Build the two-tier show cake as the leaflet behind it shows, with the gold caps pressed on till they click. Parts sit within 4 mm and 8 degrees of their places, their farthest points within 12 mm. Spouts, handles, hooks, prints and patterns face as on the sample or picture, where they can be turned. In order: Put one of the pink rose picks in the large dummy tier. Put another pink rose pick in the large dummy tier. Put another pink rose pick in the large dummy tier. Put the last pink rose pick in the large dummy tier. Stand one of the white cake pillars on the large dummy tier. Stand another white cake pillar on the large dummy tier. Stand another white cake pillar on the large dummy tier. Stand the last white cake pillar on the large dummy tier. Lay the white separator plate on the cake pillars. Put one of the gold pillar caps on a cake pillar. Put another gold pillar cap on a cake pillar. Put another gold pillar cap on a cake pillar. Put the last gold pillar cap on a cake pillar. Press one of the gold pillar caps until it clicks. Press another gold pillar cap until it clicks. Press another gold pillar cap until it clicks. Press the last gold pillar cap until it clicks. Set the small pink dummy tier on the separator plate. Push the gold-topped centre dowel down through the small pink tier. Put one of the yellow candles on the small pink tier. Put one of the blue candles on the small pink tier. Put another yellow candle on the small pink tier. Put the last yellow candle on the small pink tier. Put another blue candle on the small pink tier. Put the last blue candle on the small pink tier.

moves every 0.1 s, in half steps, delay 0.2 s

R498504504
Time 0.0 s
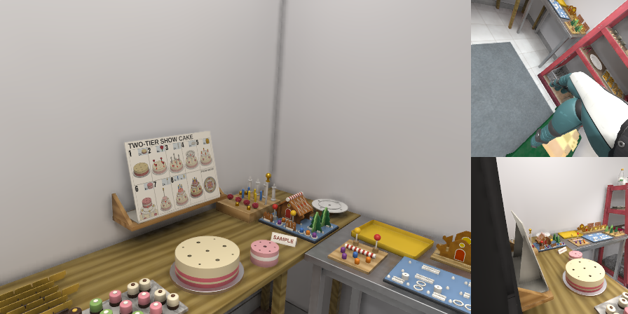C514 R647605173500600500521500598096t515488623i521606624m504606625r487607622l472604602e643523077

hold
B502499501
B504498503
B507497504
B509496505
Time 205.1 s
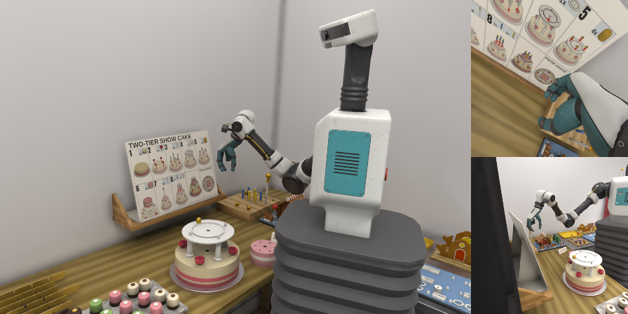C514 R497602610512598485429519568037t515521625i524573626m506573625r490540566l478539560e565599568

R530482575510542501500
R529484574509540504500
R531484577510540505500
R531484577510540505500
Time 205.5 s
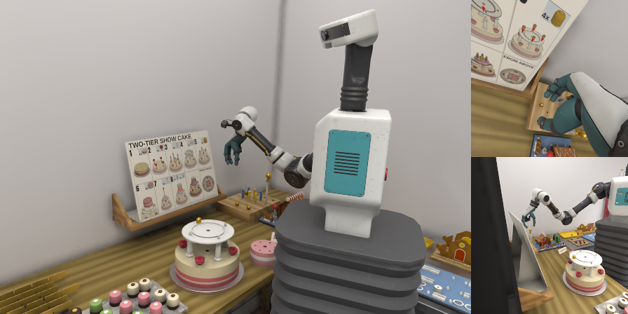C514 R502599627506599487452514587037t515521625i524573626m506573625r490540566l478539560e567594574

R532484574510542505500
R531484573510540505500
R532484574511540507500
R533484576511540507500
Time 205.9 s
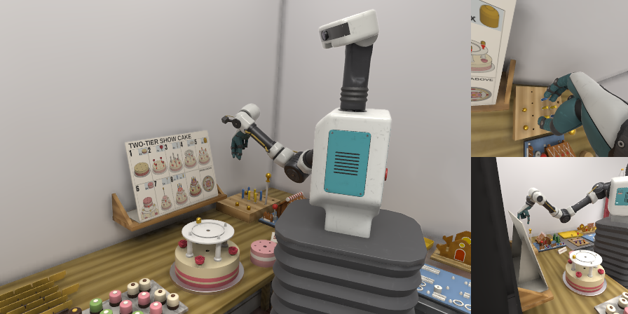C514 R507596643500600492476507597037t515521625i524573626m506573625r490540566l478539560e567589577

R532486574512542509500
R532486574512540509500
R531488573514540508500
R532488572514540508500
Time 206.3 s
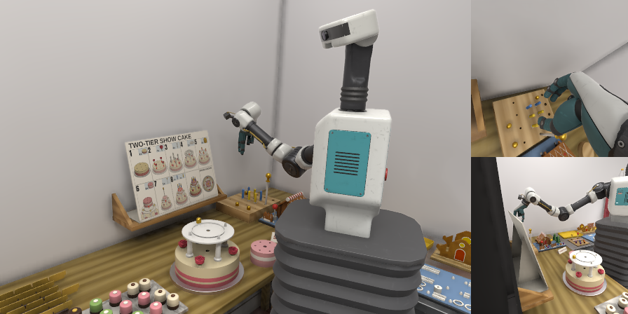C514 R512594658493600500502500600038t515521625i524573626m506573625r490540566l478539560e564584580

R533490569514540508500
R533492569513538510500
R531494566513536510500
R527498552511530507500
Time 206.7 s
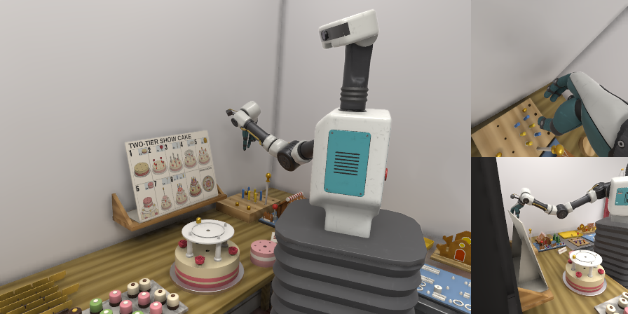C514 R517592674489599510528493596038t515521625i524573626m506573625r490540566l478539560e559578581

R521500534509522504500
R515500512507512503500
hold
R509498492
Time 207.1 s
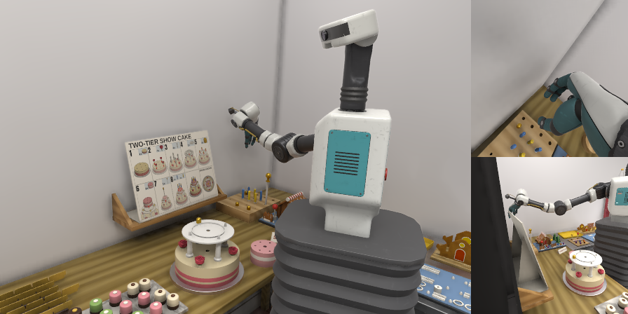C514 R520592683488598517542489590038t515521625i524573626m506573625r490540566l478539560e555572582

hold
hold
hold
hold
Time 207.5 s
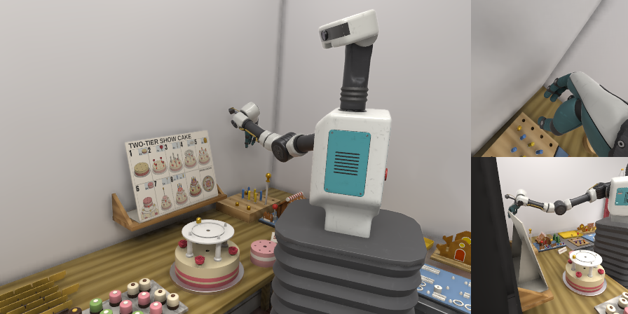C514 R520592684487598518543489590038t515521625i524573626m506573625r490540566l478539560e555572582

hold
hold
R510498489
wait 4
R508504490
R508514490e479488501
R508530490e480504503
R507544489e480520503
